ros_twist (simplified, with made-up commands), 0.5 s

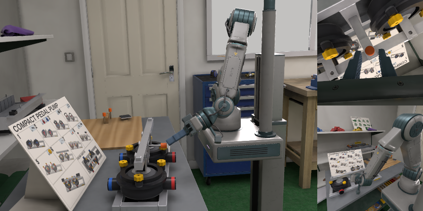R 362 385 1014, 87 10 -48, 11 91 39, 30. Base. Camera 465 1494 1399, -6 -97 -22, -100 7 -4

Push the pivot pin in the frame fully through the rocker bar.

twist: {linear: {x: 0.002, y: -0.006, z: 0.055}, angular: {x: 0.50, y: 0.57, z: -0.46}}
gripper: {position: 0.075}
cmd_vel: {linear: {x: 0.000, y: 0.000}, angular: {z: 0.000}}
